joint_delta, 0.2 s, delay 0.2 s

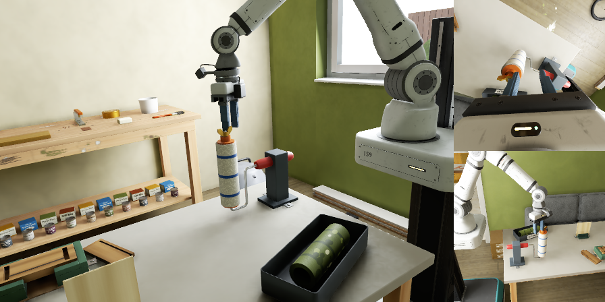R joints 21 25 103 0 51 33, 546 -187 261, 0 0 -100, -81 -58 0, 42. Torso joints 570. Base. Camera 951 632 467, -41 -86 -29, -89 45 -8

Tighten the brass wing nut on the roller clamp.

R453498504496501626499 B500500500
